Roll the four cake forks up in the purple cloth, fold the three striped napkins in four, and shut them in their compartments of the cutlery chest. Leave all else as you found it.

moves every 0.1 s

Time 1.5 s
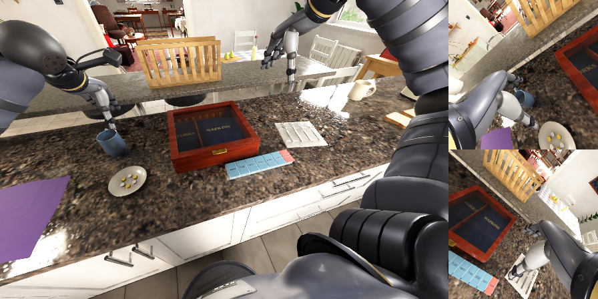C546 R537539362500600500462500592096t515488623i521606624m504606625r487607622l472604602e608537314 L417566349500600500538500408096t515512623i521394624m504394625r487393622l472396602e383554268 E477546

hold
E509500
E530498
E562497
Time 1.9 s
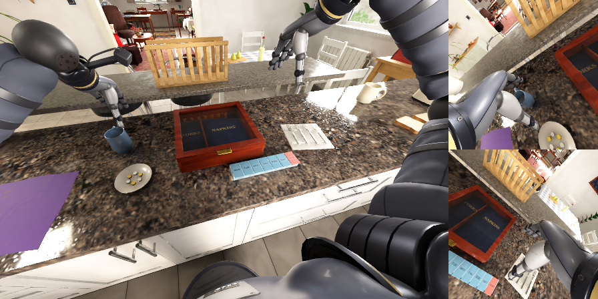C546 R546539359500600500468500595096t515488623i521606624m504606625r487607622l472604602e613537307 L425566355500600500532500405096t515512623i521394624m504394625r487393622l472396602e386554276 E481546

E595495
E622494
E640493
E646493
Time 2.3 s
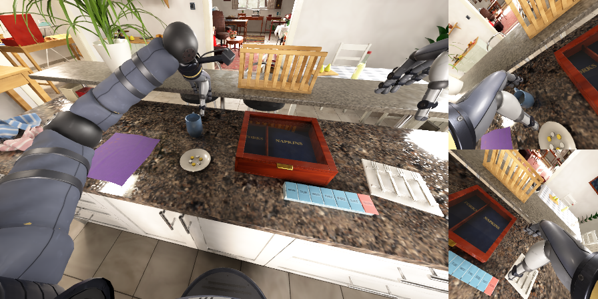C545 R603539319500600500519500598096t515488623i521606624m504606625r487607622l472604602e635537240 L496567375500600500481500402096t515512623i521394624m504394625r487393622l472396602e423555327 E511545

E639493
E621494
E592495
E556497
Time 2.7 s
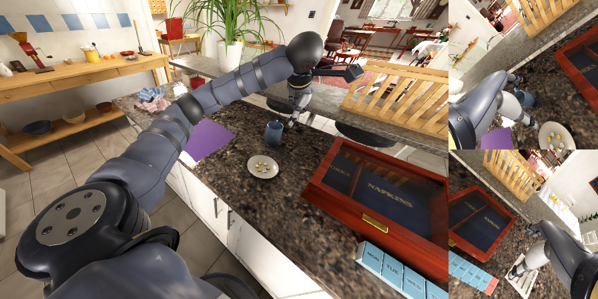C543 R633540258500600500564500577096t515488623i521606624m504606625r487607622l472604602e623538174 L566567359500600500436500423096t515512623i521394624m504394625r487393622l472396602e479555352 E540543

hold
hold
hold
hold
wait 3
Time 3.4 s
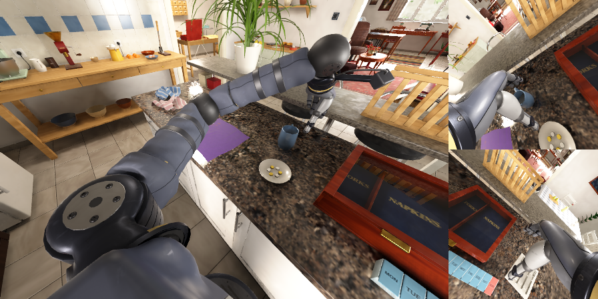C543 R634540250500600500569500573096t515488623i521606624m504606625r487607622l472604602e619538166 L573567355500600500431500427096t515512623i521394624m504394625r487393622l472396602e486555353 E543543

E486502
E459506
E425511
E394516
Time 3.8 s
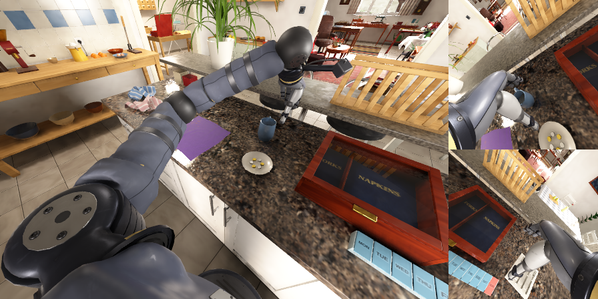C545 R628539276500600500553500585096t515488623i521606624m504606625r487607622l472604602e630537191 L548567367500600500447500415096t515512623i521394624m504394625r487393622l472396602e462555348 E532545

E372520
E362521
E367520
E386517
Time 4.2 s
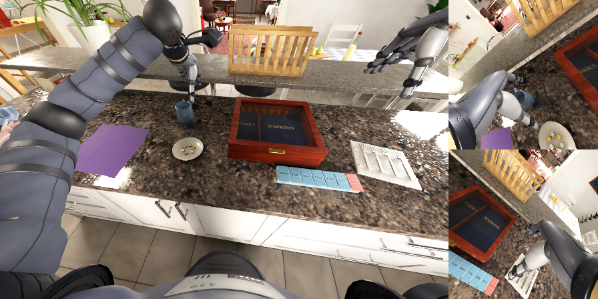C550 R583538339500600500499500600096t515488623i521606624m504606625r487607622l472604602e631535269 L466565372500600500501500400096t515512623i521394624m504394625r487393622l472396602e405553310 E499550

E416513
hold
hold
hold
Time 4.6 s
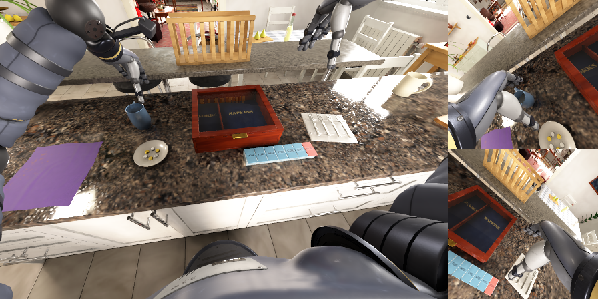C552 R557537355500600500477500597096t515488623i521606624m504606625r487607622l472604602e619535297 L436564362500600500523500403096t515512623i521394624m504394625r487393622l472396602e390552287 E486552

hold
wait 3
R500499500 L500499500
R500497500e500497500 L500497500e500497500
R500492500e500492500 L500492500e500492500
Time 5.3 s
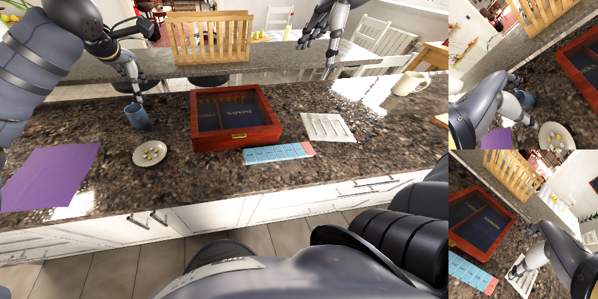C552 R557537356500600500476500597096t515488623i521606624m504606625r487607622l472604602e619535298 L436564362500600500524500403096t515512623i521394624m504394625r487393622l472396602e390552287 E486552

R500487499e500487500 L500487499e500487500
R500483499e500483500 L500483499e500483500
R500480499e500480500 L500480499e500480500
R500476500e499477501 L500476500e501477500
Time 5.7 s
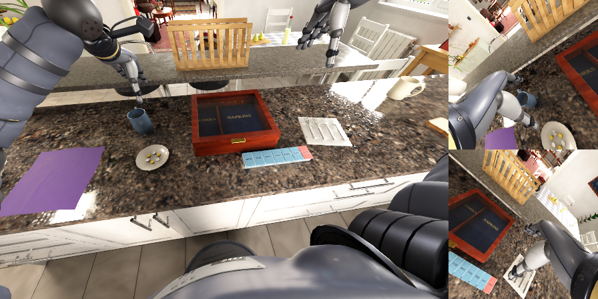C552 R557537356500600500476500597096t515488623i521606624m504606625r487607622l472604602e619535298 L436564362500600500524500403096t515512623i521394624m504394625r487393622l472396602e390552287 E486552

R500473500e498476501 L500473500e501476501
R500477500e499479501 L500477500e501479501
R500479500e500480501 L500479500e500480500
R500479500e500478500 L500479500e500478500
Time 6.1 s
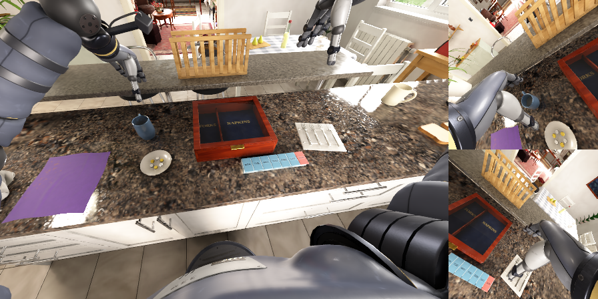C552 R557535356500600500476500597096t515488623i521606624m504606625r487607622l472604602e618534298 L436563362500600500524500403096t515512623i521394624m504394625r487393622l472396602e391552287 E486552

R500479500e500478499 L500479500e500478500
R500480499e500481500 L500480499e500481500
R500481499e500481500 L500481499e500481500
R500482500e501481500 L500482500e500481500
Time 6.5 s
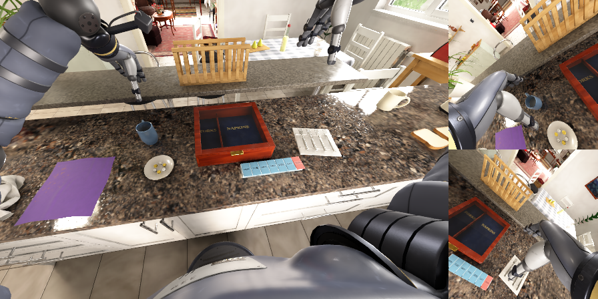C552 R556535356500600500476500597096t515488623i521606624m504606625r487607622l472604602e618534298 L436563362500600500524500403096t515512623i521394624m504394625r487393622l472396602e391551287 E486552

R500478500e500479500 L499478500e500479500
R500478500e500479500 L500478500e500479500
R500480500e500480500 L500480500e500479500
R500482500e501481500 L500482500e500481500
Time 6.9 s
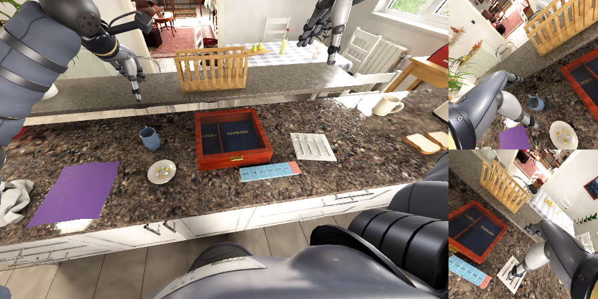C552 R557535356500600500476500597096t515488623i521606624m504606625r487607622l472604602e619534298 L436563362500600500524500403096t515512623i521394624m504394625r487393622l472396602e391551287 E486552

R500479500e500479500 L500478500e500479500
R500479500e500479500 L500479500e500479500
R500478499e500479500 L500479499e500479500
R500479499e500479500 L500479499e500479500
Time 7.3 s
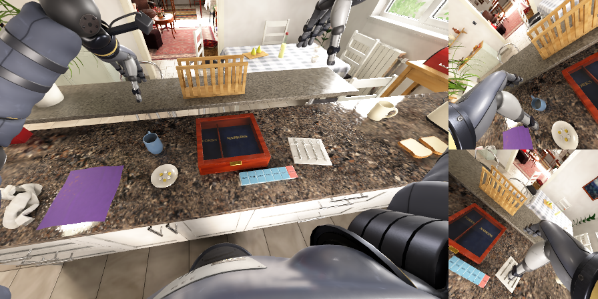C552 R557535356500600500476500597096t515488623i521606624m504606625r487607622l472604602e619534298 L436563362500600500524500403096t515512623i521394624m504394625r487393622l472396602e391552287 E486552

R500479500e500478500 L500478500e500479500
R500478500e500478500 L500478500e500478500
R500478500e500478500 L500479500e500478500
R500478500e500478500 L500479500e500478500
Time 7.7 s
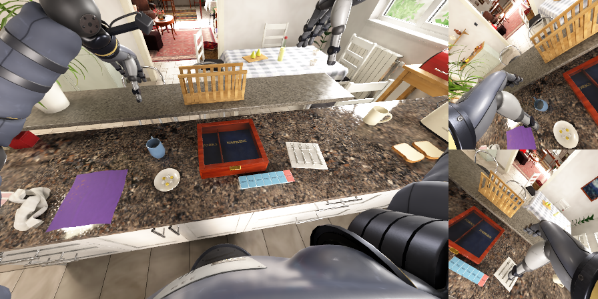C552 R557535356500600500476500597096t515488623i521606624m504606625r487607622l472604602e619534298 L436563362500600500524500403096t515512623i521394624m504394625r487393622l472396602e391552287 E486552

R500480500e501479499 L500480500e499479499
R500484500e502481498 L500483499e499481499
R499488499e502485498 L500488499e499486499
R499493499e501491499 L499493500e499492499
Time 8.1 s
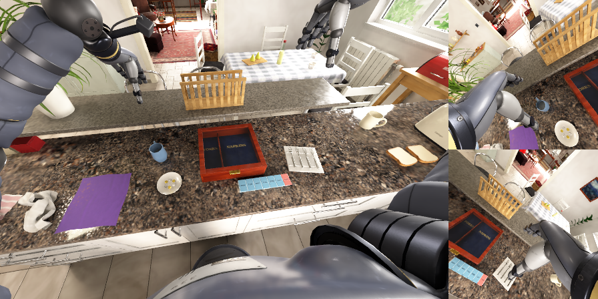C552 R556537356500600500476500597096t515488623i521606624m504606625r487607622l472604602e619535298 L436564362500600500524500403096t515512623i521394624m504394625r487393622l472396602e390552287 E486552

R500497500
hold
hold
hold
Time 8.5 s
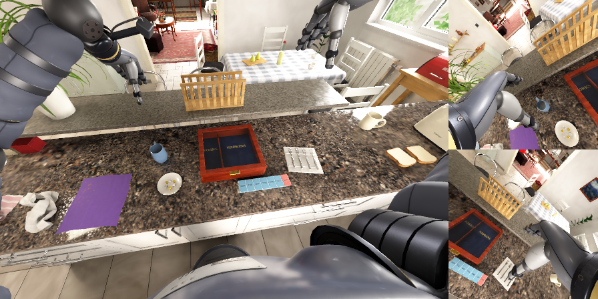C552 R557537356500600500476500597096t515488623i521606624m504606625r487607622l472604602e619535298 L436565362500600500524500403096t515512623i521394624m504394625r487393622l472396602e390552286 E486552

hold
hold
R498500500500500501500
R495502502499501502500
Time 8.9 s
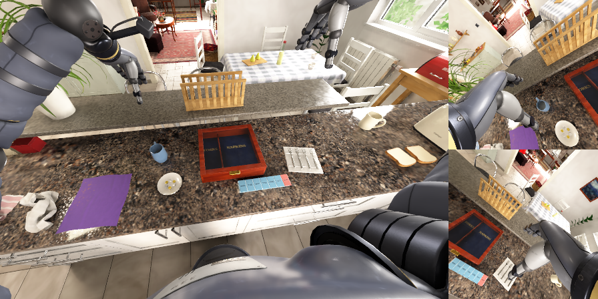C552 R556537356499600500477500597096t515488623i521606624m504606625r487607622l472604602e619535298 L436564362500600500524500403096t515512623i521394624m504394625r487393622l472396602e390552287 E486552

R492505503499502504500
R488507505498503506500
R485509506497504508500
R481511506496505510500
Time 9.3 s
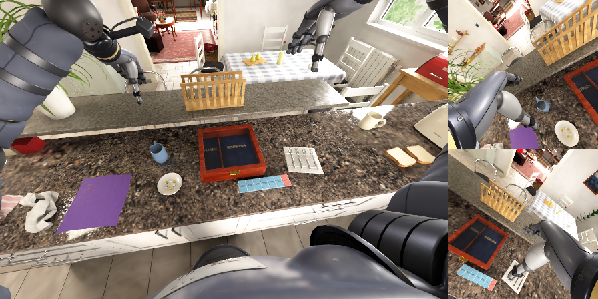C552 R550541358489599497482501598096t515488623i521606624m504606625r487607622l472604602e618536299 L436564362500600500524500403096t515512623i521394624m504394625r487393622l472396602e390552287 E486552

R477514507495506512500
R474516508494507514500
R471518508493508516500e494511510
R468520508491509517500e494514511
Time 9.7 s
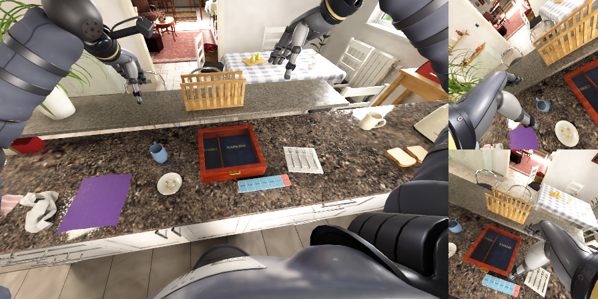C552 R537548361467594489491508599096t515488623i521606624m504606625r487607622l472604602e616539303 L436564362500600500524500403096t515512623i521394624m504394625r487393622l472396602e390552287 E486552

R466522508489510519500e493513511
R464523507487512521500e494515510
R462524505485513522500
R462525504482514523500
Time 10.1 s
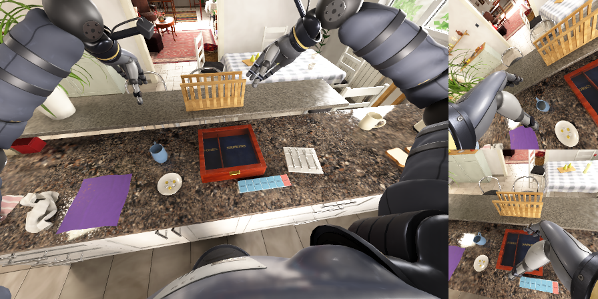C552 R520558364437575480503528596096t515488623i521606624m504606625r487607622l472604602e613545308 L436565362500600500524500403096t515512623i521394624m504394625r487393622l472396602e390553287 E486552

R462526503479516524500
R462527502476517525500e493524509
R463528501474518526500e492528508 Le499501500
R465529500471519526500e492528506
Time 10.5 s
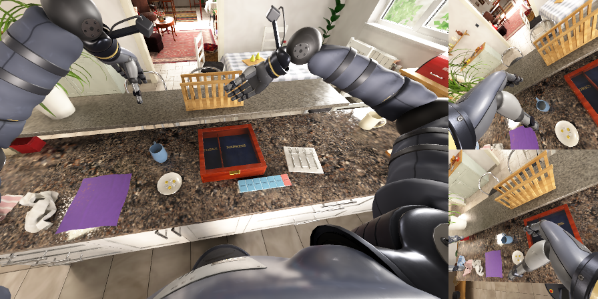C552 R503568364410537479508564577096t515488623i521606624m504606625r487607622l472604602e610554312 L436564362500600500524500403096t515512623i521394624m504394625r487393622l472396602e390552287 E486552

R468529499468520526500e492529504
R470530498465520526500e493529502
R474532498462520525500e493532500
R477533498460521525500e493533498
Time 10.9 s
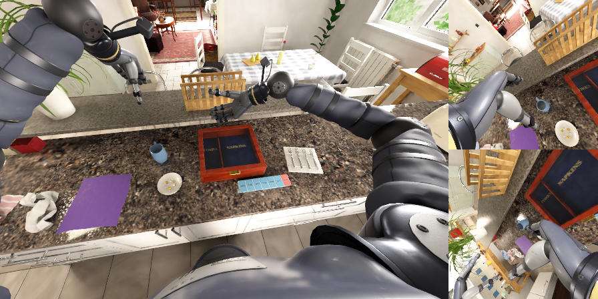C552 R490580365400493500494595532096t515488623i521606624m504606625r487607622l472604602e606568313 L436564362500600500524500403096t515512623i521394624m504394625r487393622l472396602e390552287 E486552

R480533497458521525500e494533495
R482531493456520527500e494534492
R485526489455520529500
R489519485455519531500
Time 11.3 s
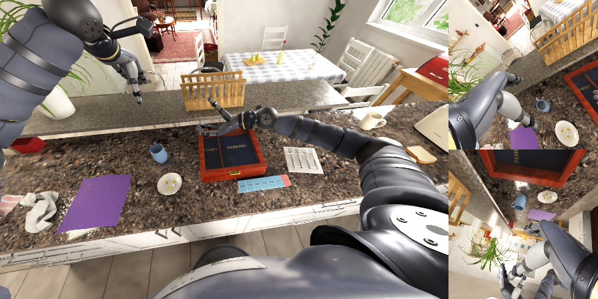C552 R483592363416468544454586476096t515488623i521606624m504606625r487607622l472604602e604582310 L436564362500600500524500403096t515512623i521394624m504394625r487393622l472396602e390552286 E486552

R493512484456517532500
R497508484457516533500
R501507485459515532500e501519486
R506508486460515531500e502517486
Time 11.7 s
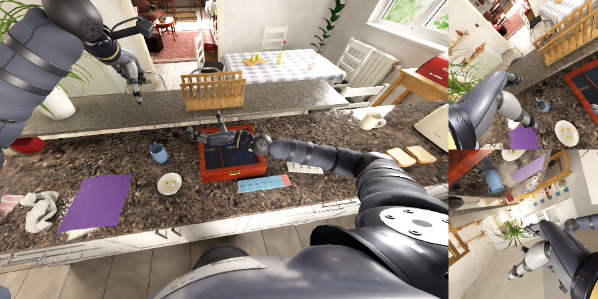C552 R483596358447474581416528454096t515488623i521606624m504606625r487607622l472604602e604591304 L436565362500600500524500403096t515512623i521394624m504394625r487393622l472396602e390552287 E486552

R510510486461514531500e502516486
R513513486462514531500e502516485
R515514487464514531500e501515485
R517515487466514529500e501513486
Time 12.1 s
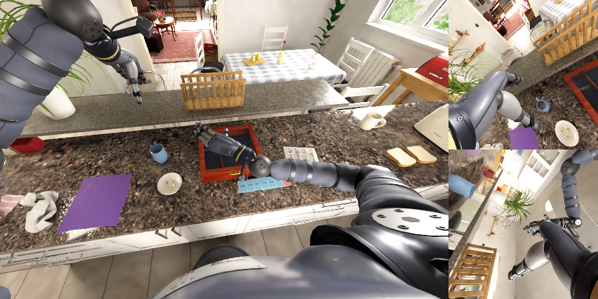C552 R490603353471507595410464475096t515488623i521606624m504606625r487607622l472604602e605598298 L436564362500600500524500403096t515512623i521394624m504394625r487393622l472396602e390552287 E486552

R518517486468514528500e502512486
R519518486470514527500e501511487
R519518486472514525500e501510487
R519518486474514523500e501509487
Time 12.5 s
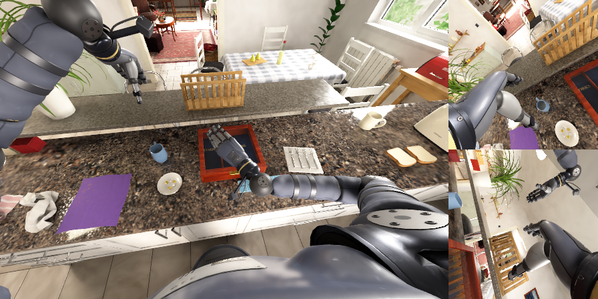C552 R499612346481540590431429516096t515488623i521606624m504606625r487607622l472604602e606602292 L436564362500600500524500403096t515512623i521394624m504394625r487393622l472396602e390552287 E486552

R519517485477514521500e501508488
R518516485480514519500e501507489
R517515486482513517500e500507490
R516514487485512515500e501506491
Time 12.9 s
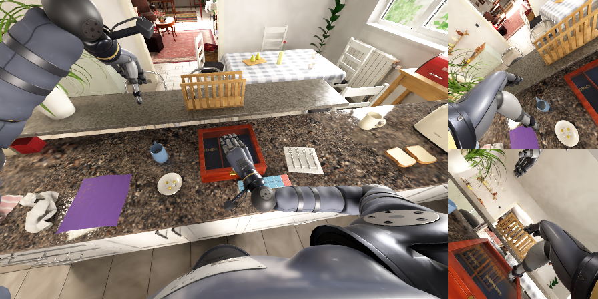C552 R507619340483560578459423550096t515488623i521606624m504606625r487607622l472604602e606605287 L436564362500600500524500403096t515512623i521394624m504394625r487393622l472396602e390552287 E486552

R514512488487511512500e501505492
R512510489489510510500e500504493
R511508490491508508500e500503494
R509507492493507506500e501502496
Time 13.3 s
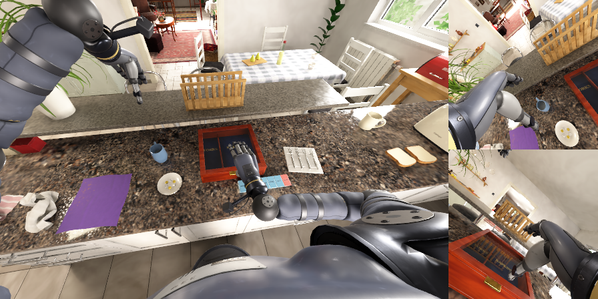C552 R512624335484569571478428566096t515488623i521606624m504606625r487607622l472604602e607607284 L436564362500600500524500403096t515512623i521394624m504394625r487393622l472396602e390552287 E486552

R506505495495505505500e500502497
R503503497498503503500e500501498
R501501499499501501500
hold
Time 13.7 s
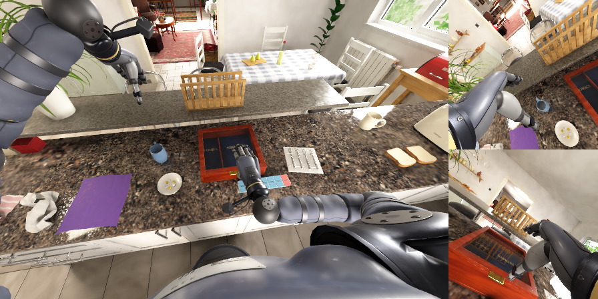C552 R513626333483571569484429569096t515488623i521606624m504606625r487607622l472604602e607607283 L436565362500600500524500403096t515512623i521394624m504394625r487393622l472396602e390552287 E486552

hold
R500502500t500505501i500495501m500494500r500494500l500496502
R500505500t500512501i500488501m500488500r500488500l500491505
R500509500i500487501m500488500r500488500
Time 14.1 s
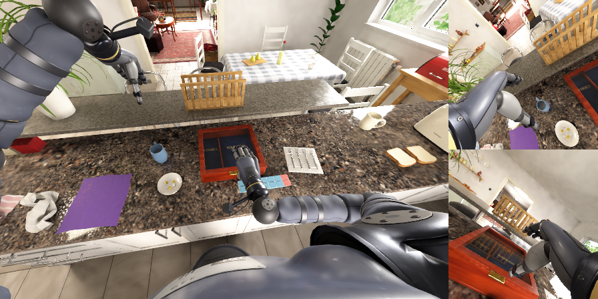C552 R513627334483571569484429569086t515496624i521597626m504598625r488598622l472599605e607607283 L436565362500600500524500403096t515512623i521394624m504394625r487393622l472396602e390552287 E486552

R500512499t500513500i500488500m500488500r500488500l500494503
R500513499t500512500i500489500m500488500r500488500l501492503
R500513500t500513500i500489500m500488500r500488500l501490502
R500513500t500513500i500489500m500488500r500488500l501490502
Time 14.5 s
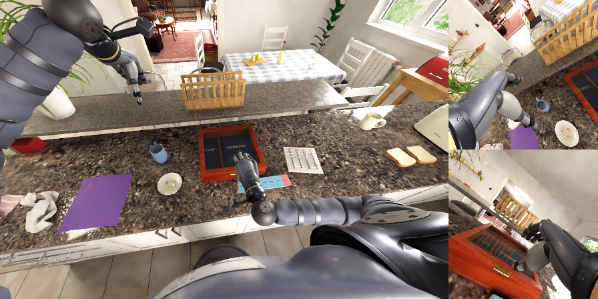C552 R513633334483571569483429569058t515510624i521583626m504584625r488584622l473587609e607608281 L436565362500600500524500403096t515512623i521394624m504394625r487393622l472396602e390552287 E486552

R500513500t500512500i500489500m500488500r500488500l500487500
R500513500t500510500i500488500m500488500r500488500l500488500
R500513500t500509500i500495500m500493500r500495500l500489500
R500513500t500502500i500494500m500495500r500495500l500495500
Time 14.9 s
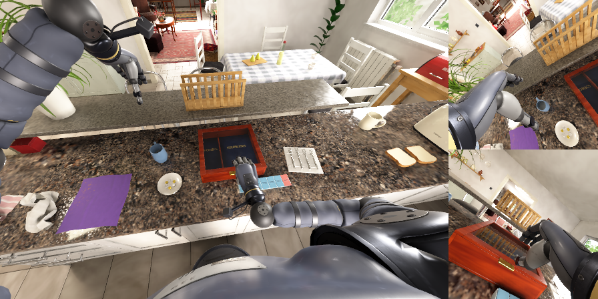C552 R513638334483571569484429569034t515523624i521572626m504571625r488572622l473574609e606610280 L436565362500600500524500403096t515512623i521394624m504394625r487393622l472396602e390552287 E486552

R500512500t500502500m500497500r500497500l500496500
R500512500t500502499i500497499m500498499e497503501
R500513500t501517496i500491498m500495499e497503501
R500513501t500503500i500498500m500499500e497503500
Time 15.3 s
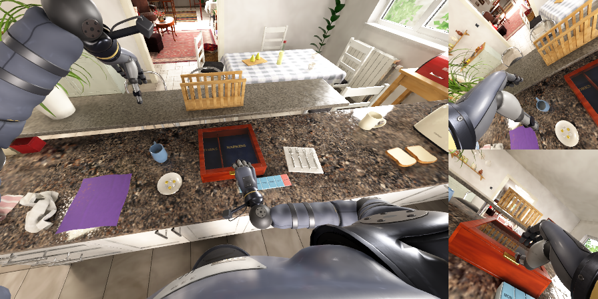C552 R513644334483571569483429569020t515531623i521565624m504567625r488569622l473571609e605611279 L436564362500600500524500403096t515512623i521394624m504394625r487393622l472396602e390552287 E486552

R500513501t501513497i500493498m500496499e497502499
R499512501t499493502i500505501m500502501
R499512502i500504501
R500513503
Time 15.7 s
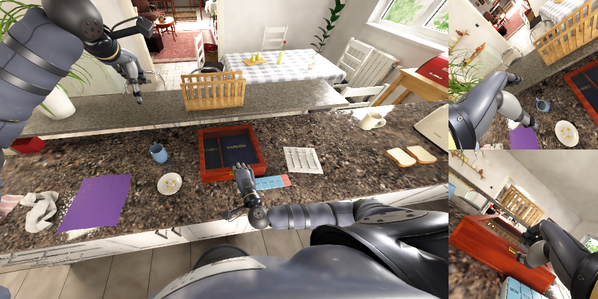C552 R513649335483571569483429569025t515528624i521567625m504568625r488569622l473571609e604612279 L436564362500600500524500403096t515512623i521394624m504394625r487393622l472396602e390552287 E486552

R500512503m500501500
R500510502
R500507502
hold
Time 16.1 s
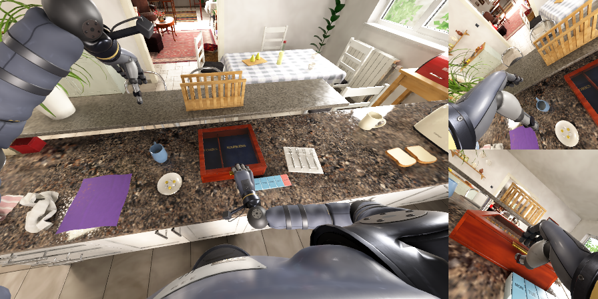C552 R513653336483571569483429569027t514526624i521568626m504568625r488569622l473571609e603613279 L436564362500600500524500403096t515512623i521394624m504394625r487393622l472396602e390552287 E486552

hold
R500500500
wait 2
R500501501
R499502503
R499502504501501499500
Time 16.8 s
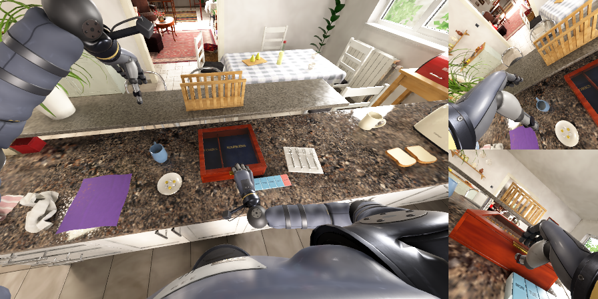C552 R512654336483571569483429569027t514526624i521568626m504568625r488569622l473571609e602613279 L436564362500600500524500403096t515512623i521394624m504394625r487393622l472396602e390552287 E486552

R499502505
R499502505
R499502505
R499501505
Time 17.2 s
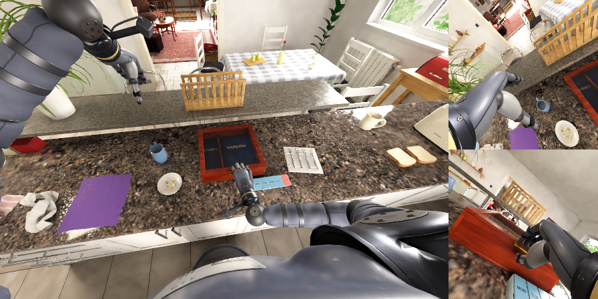C552 R512655338485570569483429568027t514526624i521568626m504568625r488569622l473571609e601614279 L436564362500600500524500403096t515512623i521394624m504394625r487393622l472396602e390552287 E486552

R498500506
R498499505
R499500504
R500500502
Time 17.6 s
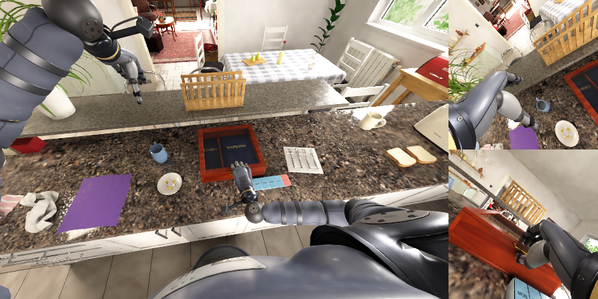C552 R512655341484570569483429568027t514526624i521568626m504568625r488569622l473571609e600614280 L436564362500600500524500403096t515512623i521394624m504394625r487393622l472396602e390552287 E486552

hold
hold
hold
R500499500
R500497500
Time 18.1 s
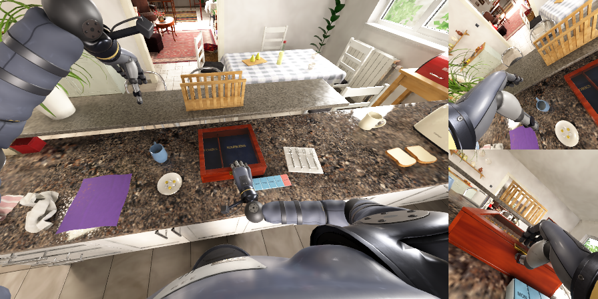C552 R512654341484570569483429568027t514526624i521568626m504568625r488569622l473571609e600614280 L436564362500600500524500403096t515512623i521394624m504394625r487393622l472396602e390552287 E486552

R500495500499500500500
R500494500
R500493500499499501500
R500493500
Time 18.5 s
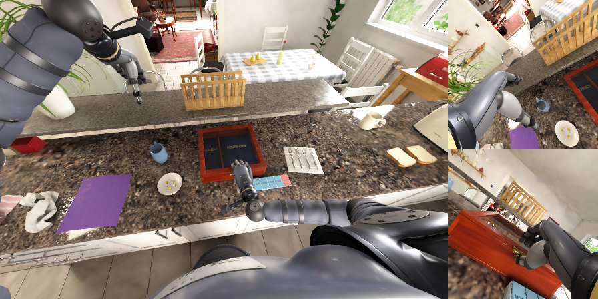C552 R512652341483571568483430569032t515521625i521568626m504568625r488569622l473571609e601613280 L436564362500600500524500403096t515512623i521394624m504394625r487393622l472396602e390552286 E486552

R500492500t501504499
R500492500t501506499e501497505
R500492500t501508499
R499492500t500509499
